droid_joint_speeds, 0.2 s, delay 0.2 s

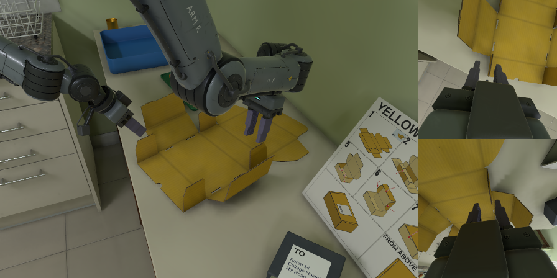R joints 19 -6 -7 58 -64 -94 72, 418 -98 910, -24 -5 -97, 2 -100 4, 34. L joints -39 21 -45 110 43 -33 11, 181 130 909, 53 -2 -85, 3 -100 4, 34. Torso joints 671. Base. Camera -103 -579 1461, 47 62 -63, 79 -61 -1

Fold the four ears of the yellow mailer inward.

[0.62, -0.20, -0.30, -1.51, 1.34, 0.71, -1.14, 0.64, 0.24, -0.23, -0.02, -0.86, -0.02, 0.78, 0.34, 0.64, -0.002, 0.000, 0.000, 0.00]
